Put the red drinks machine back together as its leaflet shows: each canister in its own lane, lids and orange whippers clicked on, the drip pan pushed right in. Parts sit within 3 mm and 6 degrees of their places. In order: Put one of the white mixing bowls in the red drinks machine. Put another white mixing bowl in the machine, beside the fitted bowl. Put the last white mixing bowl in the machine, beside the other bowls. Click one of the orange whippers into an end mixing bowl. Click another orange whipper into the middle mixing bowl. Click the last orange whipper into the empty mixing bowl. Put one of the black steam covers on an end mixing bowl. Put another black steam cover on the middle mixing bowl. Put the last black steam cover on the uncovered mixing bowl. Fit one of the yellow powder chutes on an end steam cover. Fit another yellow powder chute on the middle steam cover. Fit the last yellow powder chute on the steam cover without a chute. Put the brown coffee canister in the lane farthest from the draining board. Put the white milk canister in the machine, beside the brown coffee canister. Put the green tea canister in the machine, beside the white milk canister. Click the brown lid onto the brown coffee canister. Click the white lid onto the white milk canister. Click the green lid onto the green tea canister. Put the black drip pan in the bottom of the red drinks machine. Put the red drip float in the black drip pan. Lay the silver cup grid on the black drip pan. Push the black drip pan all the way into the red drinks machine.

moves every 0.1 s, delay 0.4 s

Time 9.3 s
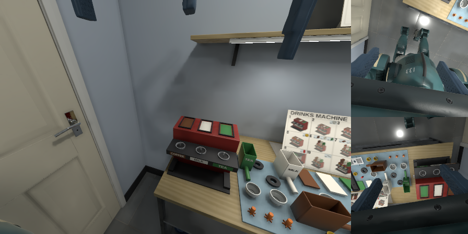C528 R548497288499600500403499522110e587473235 L486488290500600499597500478110e425468264 E513528

B508508506
hold
hold
hold
hold
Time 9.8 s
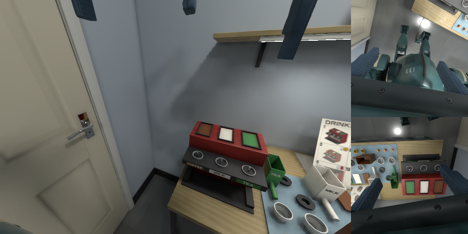C528 R548497288500600500403499522110e588473233 L486488290500600499597500478110e426468263 E513528

hold
E498500
E482504
E453510
E418518
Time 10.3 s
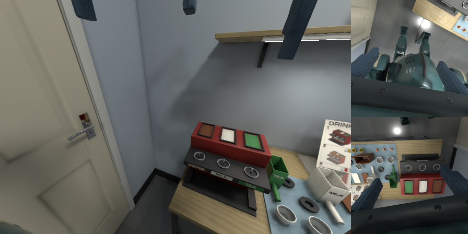C528 R548497288499600501403499522110e588473232 L486488290500600499597500478110e426468263 E513528

E388525
E373528
E375528
E393523
E426516
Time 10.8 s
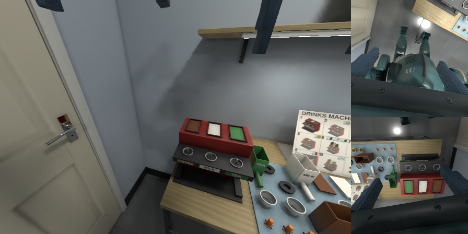C531 R534496298499600500400499501110e585472252 L473486287500600499600500499110e420467247 E500530

hold
hold
hold
hold
hold
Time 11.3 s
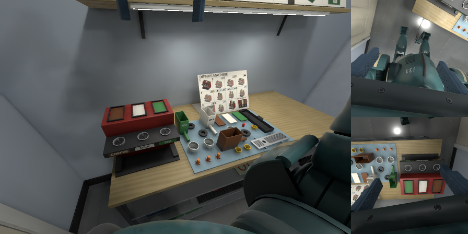C538 R489493307499600500415499447110e557469296 L444483265500600500585500553110e420464204 E468538

hold
R500502501500501500460 L497502499500499500500
R503512505499508501460e507507511 L483515493500495500500e477509493
R505523509497515502462e514515521 L467528487500491500500e455520487
R505529511497519502500e517518523 L457535485500489500500e448528485
R505530511497520502500e516518520 L457535485500488500500
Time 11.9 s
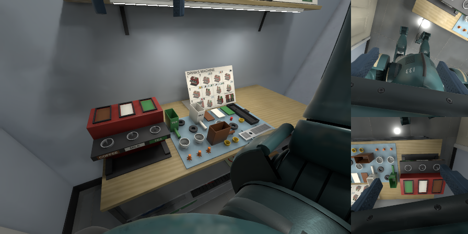C538 R487493307499600500416499445105e555469298 L442484264500600500583500556110e421464201 E466538

R506529511497520503500e517518518 L458535483500488500500
R507528511497519503500e516519518 L459535483500488500500e465532479
R506529512497519503500e516520517 L458535484500488500500
R505530512497519502500e516519513 L457536485500488500500
R506529512497519502500e515521513 L457535484500488500500
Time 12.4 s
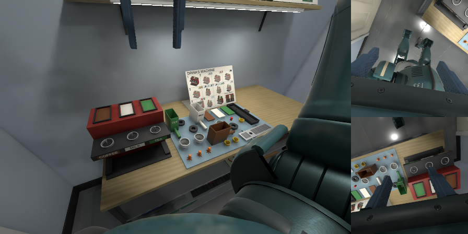C538 R489507312494600496403493475067e563477308 L422501256501600500571500571110e399476191 E466538

R506529511497520502500e515521512 L458535483500488500500
R505529512497520503500 L458535484500489500500e479540483
R506529512497519503500e516520509 L458536484499489500500
R506528512497519502500e515523510 L458536484499488500500
R506529512497519502500 L458535484500488501500
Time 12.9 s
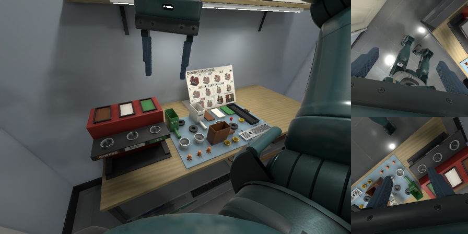C538 R492522319488599493401489511067e571488316 L400520247501600500553499585110e385494180 E466538

R506529512497519502500 L458535484500488501500
R506529512498519503500 L460533485500489500500
R506529512498519503500e514522504 L475521490500493500500
R506529512497520502500e513523505
R506529512497520502500e512521503
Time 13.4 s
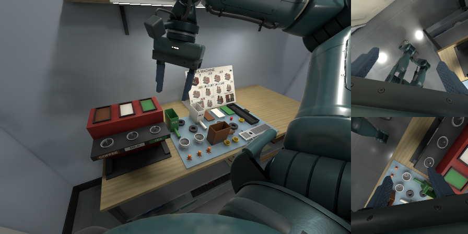C538 R496538325481598493412486546067e579499320 L378539239501600500534500594110e379515170 E466538

R506529512497519502500e512518500
R506529512497519503500e512519499
R506529512497519503500e512522500
R506529513497519502500e510522501
R506529513498520502500
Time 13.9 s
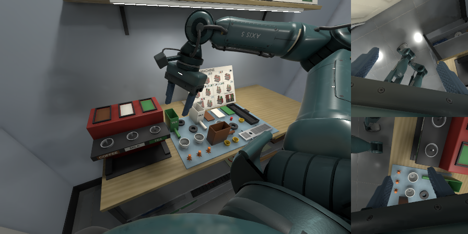C538 R498554332474597496435486574067e586510321 L371544236501600500528500596110e378520168 E466538

R506528512498520502500
R506529512497519503500
R507529513497519503500
R507529513497519502500e509519497
R506529513497520502500e507519498
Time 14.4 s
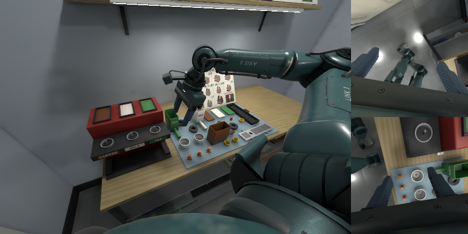C538 R502569338469595501466488593067e592520321 L371544236501600500528500596110e378520168 E466538

R506529513497520502500e507513497
R507528513498519502500e505510497
R507529513498519502500e504511498
R507530512497519503500
R506532512497519503500
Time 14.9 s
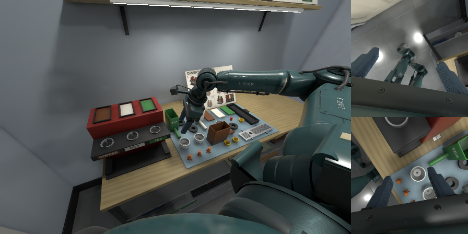C538 R505585345466594506502494600067e595529319 L371544236501600500528500596110e378520168 E466538

R505533510498515502500
R504531507499511501500
R502520503
R501507501
hold
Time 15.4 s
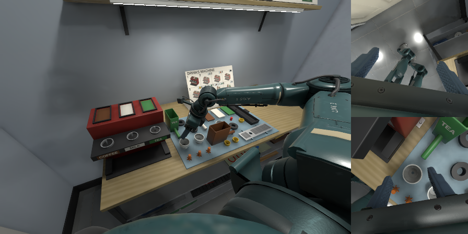C538 R508601352465593513534500594067e596533319 L371544236501600500528500596110e378520168 E466538

hold
hold
R498510497500500501500
R497519495501500502500
R498523496
R499521498e497507504
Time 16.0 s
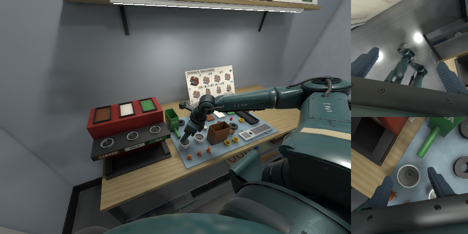C538 R509606353465593514539500592067e595534320 L371544236501600500528500596110e378520168 E466538

R500520500e496509503 Le500500501
R500519500
R500511500
hold
R500500500
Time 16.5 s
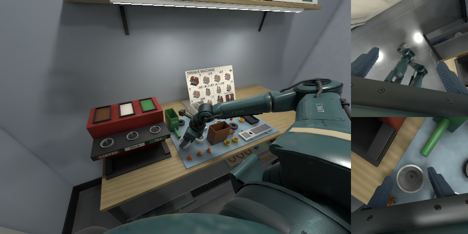C538 R508616352464592515539500592067e593537322 L371544236501600500528500596110e378520168 E466538

R500500500500500500460
R500500500500500500460
R500500500500500500460
R500500499500500500460
R500498500500500500490
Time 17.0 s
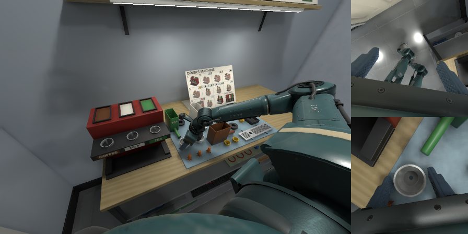C538 R508619352464592515539500592061e593537322 L371544236501600500528500596110e378520168 E466538

R500488500500500500490
R500477500500500500490
R500471500
R500472500
R500482501
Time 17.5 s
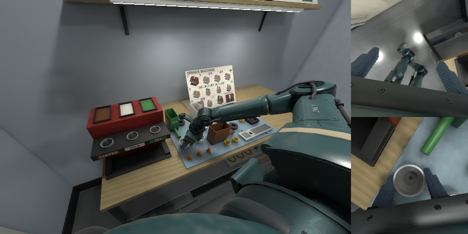C538 R508618351464592515539500592053e593537322 L371544236501600500528500596110e378520168 E466538

hold
hold
hold
R499484500
R499468500
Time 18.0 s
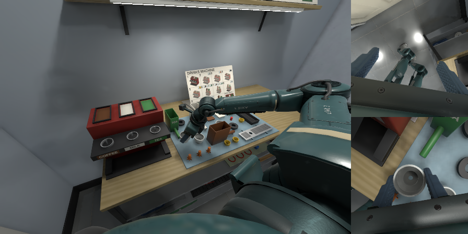C538 R508607352464592515539500592053e596536319 L371544236501600500528500596110e378520168 E466538

R499460500
R499461500500501500500
R493460498500503500500
R485460496499504500500
R474465492499507500500e479482517
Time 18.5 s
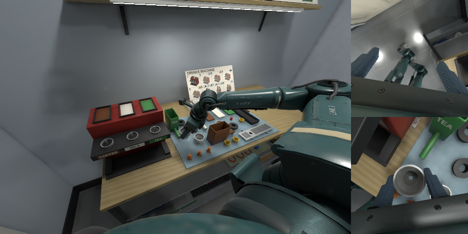C538 R508596352464592515539500592053e598535318 L371544236501600500528500596110e378520168 E466538

R464470490500510500500 Le498504502
R458473488501512500500
R455475486500513500500
R454476486500513500500
R455478486500513500500e448472517
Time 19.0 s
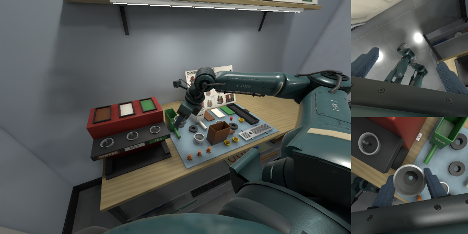C538 R498577348466592518548501588053e590528324 L371544236501600500528500596110e378521168 E466538

R454480486500514500500e445471512
R453482485500514500500e443474508
R453485485500514500500e442477503
R452487485500514500500
R452491485501514500500
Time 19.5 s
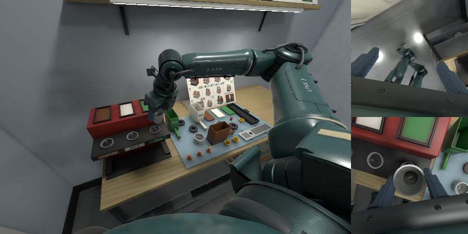C538 R474565341472592526568500573053e564514334 L371544236501600500528500596110e378521168 E466538

R451494484501514500500
R451497484500514500500
R453500484500514501500
R461507487500511501500
R472513490501508500500
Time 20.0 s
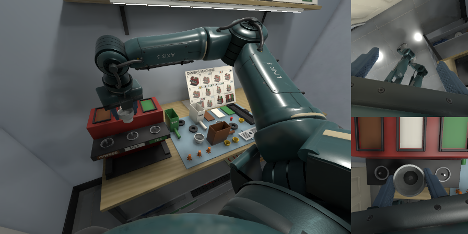C538 R448559333480593532585499553053e532505333 L371544236501600500528500596110e378521168 E466538

R485510495
R495504499500501501500
hold
hold
hold
